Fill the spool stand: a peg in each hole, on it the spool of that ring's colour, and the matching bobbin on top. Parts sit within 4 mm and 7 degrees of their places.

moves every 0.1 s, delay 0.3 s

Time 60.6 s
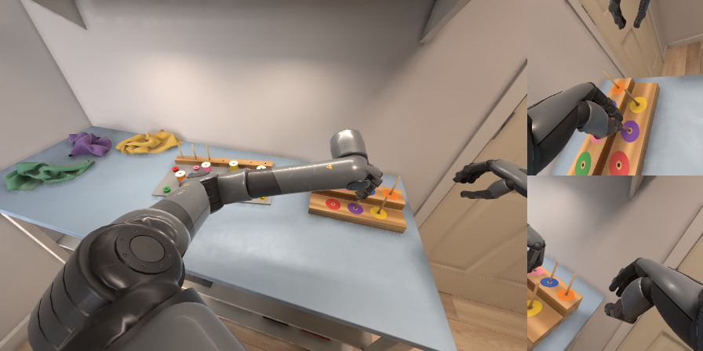C540 R632591352481586547506453588022t517527623i525566625m506566625r486567621e611584227 L576611364504600500415504447000t516460624i524446625m506444624r487460564e466586338 E541540

hold
hold
hold
hold
hold
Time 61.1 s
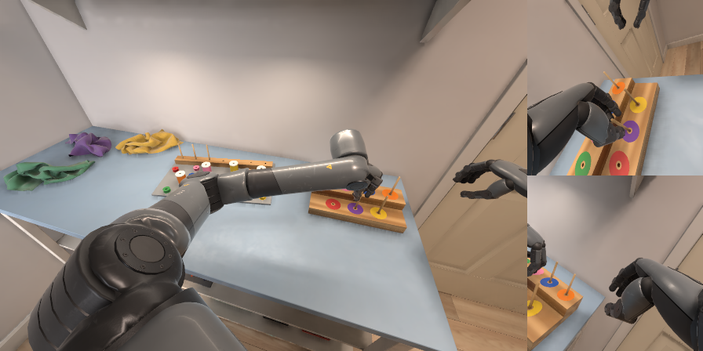C540 R632591352481586547506453588022t517527623i525566625m506566625r486567621e611584227 L576611364504600500415504447020t516471623i525435624m506435624r487460566e466586338 E541540

L500492499
L499482500
L495469501
L489460503
L476460507500499501500
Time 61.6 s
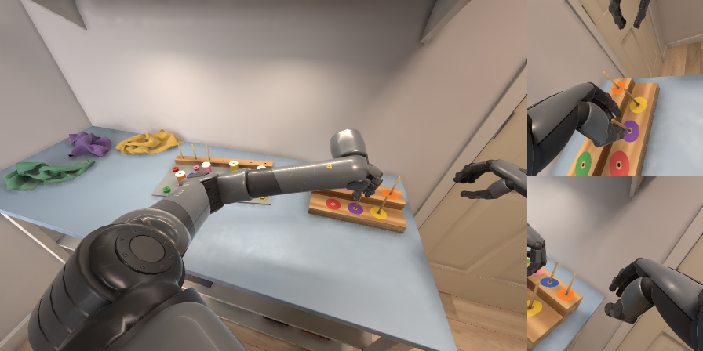C540 R632591352481586547506454588022t517527623i525566625m506566625r486567621e611584227 L576609364504600500415503447020t516471623i525435624m506435624r487460566e466585339 E541540

L462466511500498501500
L453474514500496501500
L450480515500495501500
L449485515499495501500e457487494
L448488515499495501500
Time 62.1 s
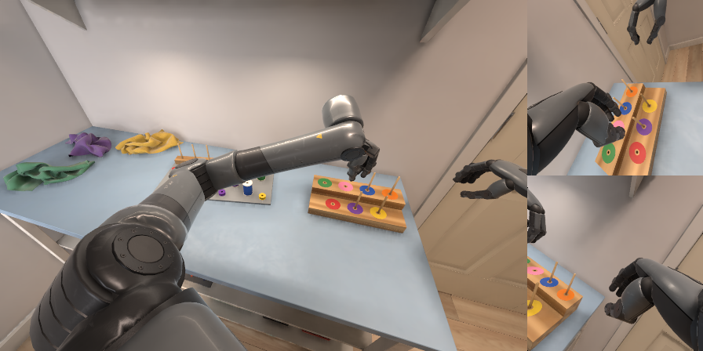C540 R632591352481586547506453588022t517527623i525566625m506566625r486567621e611584227 L563590368504600501417503445020t516471623i525435624m506435624r487460566e455577341 E541540

L447489516500495501500
L447491517500495501500
L448492519499495501500
L448493521499496501500
L449495522500496501500
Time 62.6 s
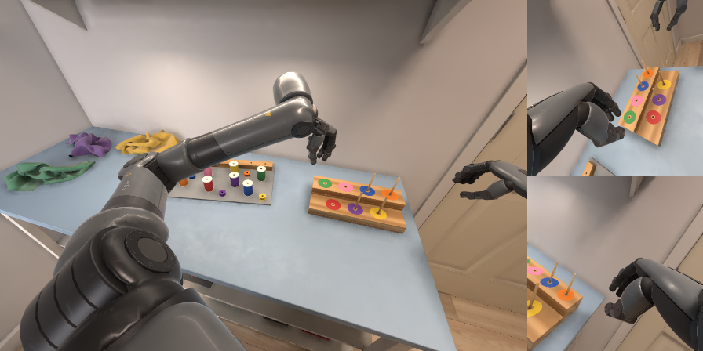C540 R632592352481586547506454588022t517527623i525566625m506566625r486567621e611584227 L534582376503600501422503437020t516471623i525435624m506435624r487460566e432572335 E541540

L449496523500495501500
L450498524500495501500
L451500526500495501500
L452501528499495501500
L452503529500495501500
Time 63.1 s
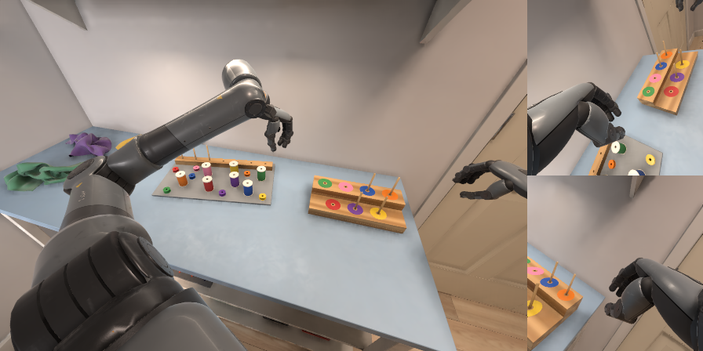C540 R632591352481586547506453588022t517527623i525566625m506566625r486567621e611584227 L504579389503600501429502430020t516471623i525435624m506435624r487460566e418571325 E541540

L453505531500495501500
L454506532500496501500
L456508533500496501500
L457510534500495501500
L458511534500494501500
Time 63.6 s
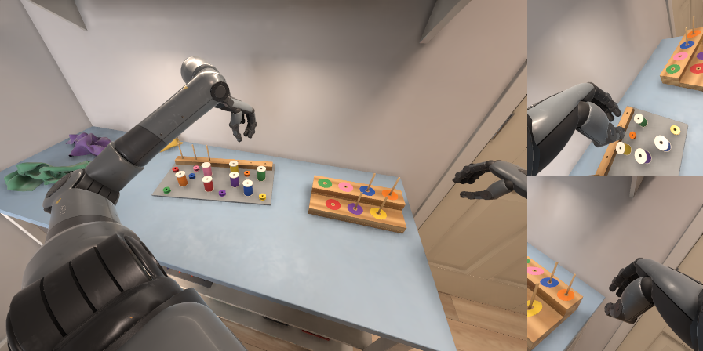C540 R632591352481586547506453588022t517527623i525566625m506566625r486567621e611584227 L480581403502600500434501424020t516471623i525435624m506435624r487460566e414573321 E541540

L458513534500494501500
L459516533501495502500
L462520532501495501500
L468526527
L475530521
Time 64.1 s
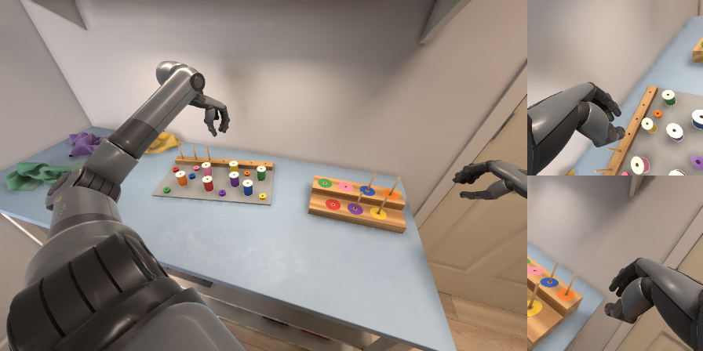C540 R632591352481586547506453588022t517527623i525566625m506566625r486567621e611584227 L456587421501600499442500419020t516471623i525435624m506435624r487460566e416571324 E541540

L486526512
L495519505
L499511500
L500504499
L501501500
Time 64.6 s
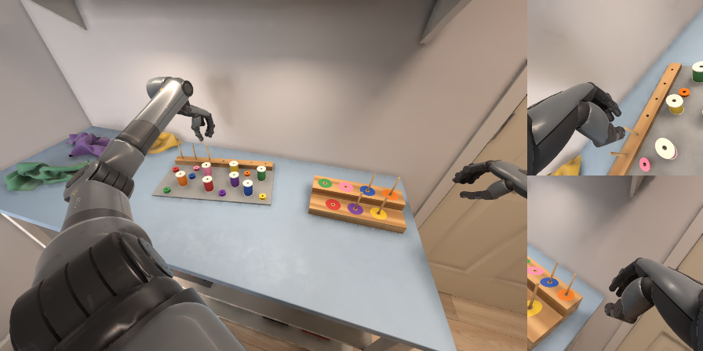C540 R632592352482586547506454588022t517527623i525566625m506566625r486567621e611584227 L443601432501600499445500417020t516471623i525435624m506435624r487460566e420573326 E541540

hold
hold
hold
L500504499
L501510499
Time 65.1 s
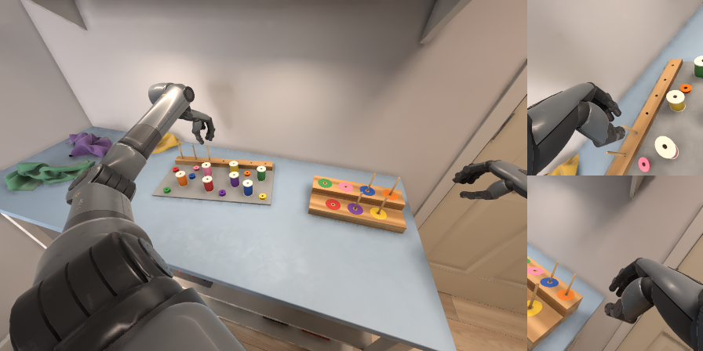C540 R632592352481586547506454588022t517527623i525566625m506566625r486567621e611584227 L442603432500600500445500417020t516471623i525435624m506435624r487460566e420574326 E541540

L501516500
L500519500
L500517500
L500512500
L500506500
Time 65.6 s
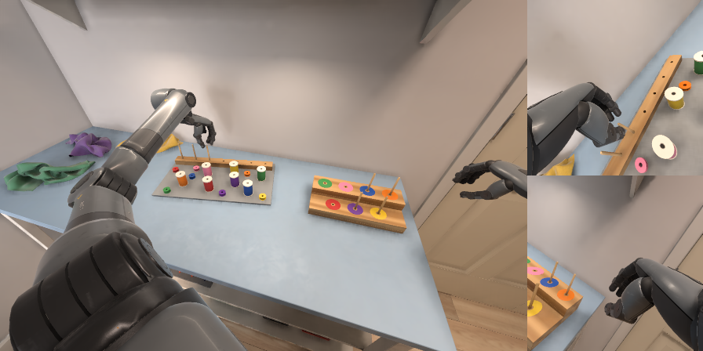C540 R632592352481586547506454588022t517527623i525566625m506566625r486567621e611584227 L443609432500600500445500417020t516471623i525435624m506435624r487460566e420576325 E541540

hold
hold
Lt500497500i500502500m500502500
Lt500495500i500504500m500505500
Lt500495500
Lt500495500i500504500m500505500
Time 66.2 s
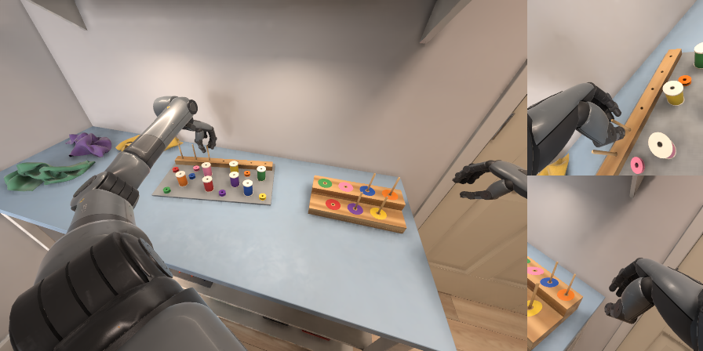C540 R632592352481586547506453588022t517527623i525566625m506566625r486567621e611584227 L443613432500600500445500417020t516471624i525435624m506435624r487460566e421578325 E541540

Lt500496500i500504500m500505500
Lt500496500i500504500m500505500
Lt500496500i500505500m500505500
Lt500496500i500505500m500505500
Lt500496500i500505500m500504500
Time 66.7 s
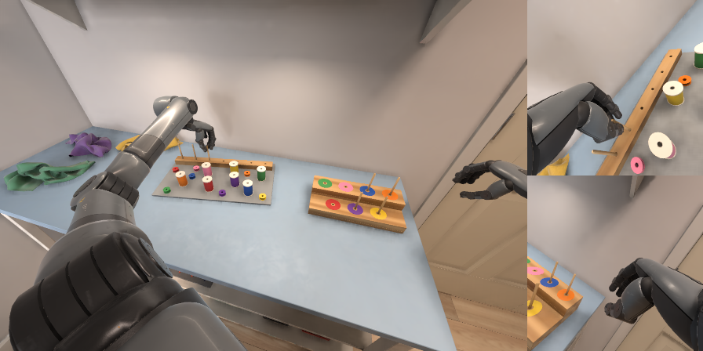C540 R632592352481586547506453588022t517527623i525566625m506566625r486567621e611584227 L443613432500600500445500417005t517464624i525442625m506443625r487460566e421578325 E541540

Lt500499500i500501500m500501500
L500498500t501499499r500500499
L500492500t501497499i500502499m500502499
L500483500r500500498
L500473500
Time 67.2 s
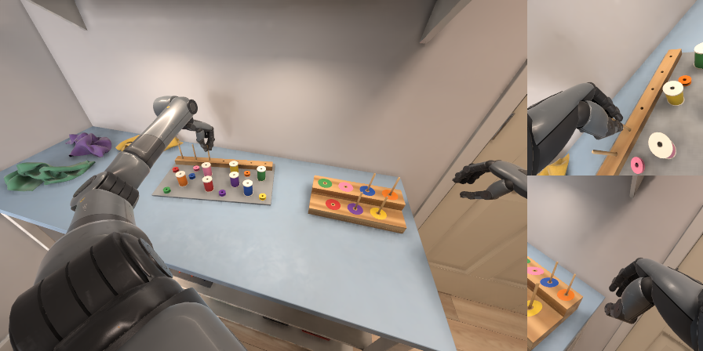C540 R632592352481586547506453588022t517527623i525566625m506566625r486567621e611584227 L443612432500600500445500417000t517461624i524445625m506447625r487460566e421578325 E541540

L500468499
L500471499
L500479500e499488504
L500488500e498491502
hold
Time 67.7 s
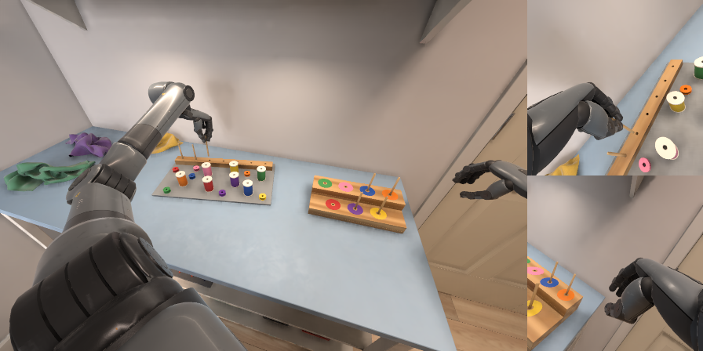C540 R632592352481586547506453588022t517527623i525566625m506566625r486567621e611584227 L443599432500600500445500417000t517460623i524446625m506448624r487460564e420573327 E541540

hold
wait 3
L500501500
hold
hold
hold
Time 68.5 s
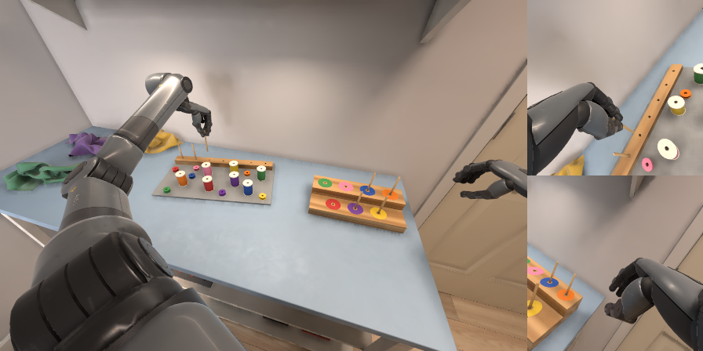C540 R632591352481586547506453588022t517527623i525566625m506566625r486567621e611584227 L443596432500600500445500417000t517460623i524446625m506448624r487460564e420570327 E541540

L502492499
L505484497
L517476493
L530475488
L541479484500503500500
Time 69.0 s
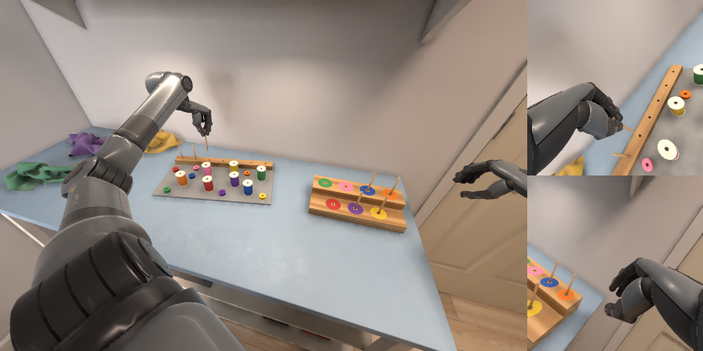C540 R632591352481586547506454588022t517527623i525566625m506566625r486567621e611584227 L444592431500600500445500417000t517460623i524446625m506448624r487460564e419569327 E541540

L548486481500505500500
L551493480500506500500
L551497480500507499500
L551499479500506499500
L552499479500505499500
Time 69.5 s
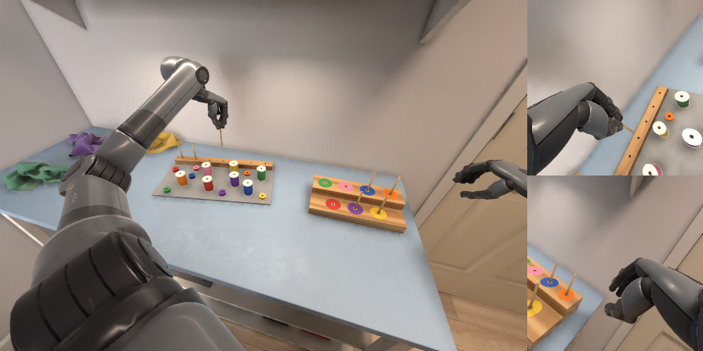C540 R632591352481586547506454588022t517527623i525566625m506566625r486567621e611584227 L466584423500600500440500420000t517460623i524446625m506448624r487460564e420569327 E541540

L551499480500505499500
L551499480500505499500
L551500479500505499500
L551500479500505499500
L552500479500505499500
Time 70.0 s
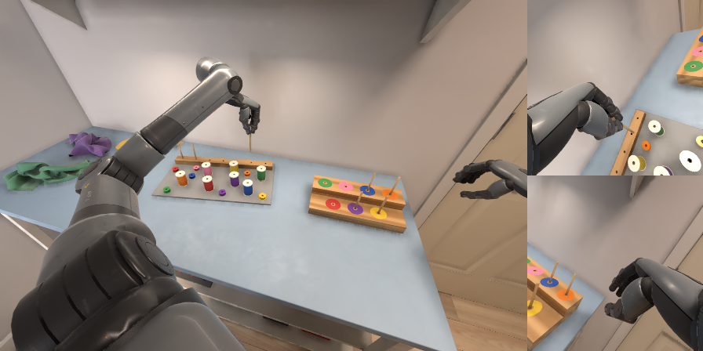C540 R632591352482586547506454588022t517527623i525566625m506566625r486567621e611584227 L494583412501600501432501427000t517460623i524446625m506448624r487460564e425571331 E541540

L552499480500505499500
L551499480501505499500
L551499480501505499500
L551499480500505499500
L551499480500506499500
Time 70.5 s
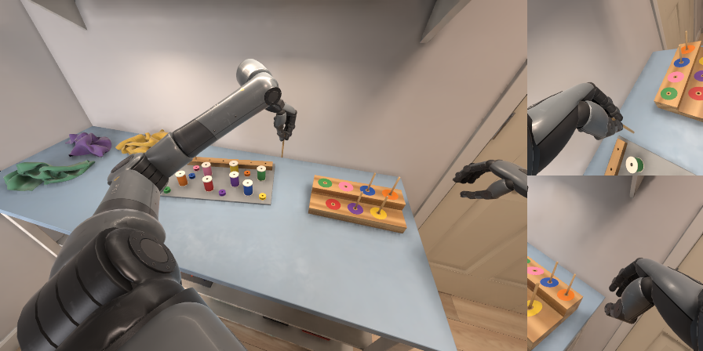C540 R632591352482586547506454588022t517527623i525566625m506566625r486567621e611584227 L523583401502600501425502433000t517460623i524446625m506448624r487460564e437573337 E541540

L551501480500507499500
L551503480500507499500
L551506480501506499500
L549510480501505499500
L542518483
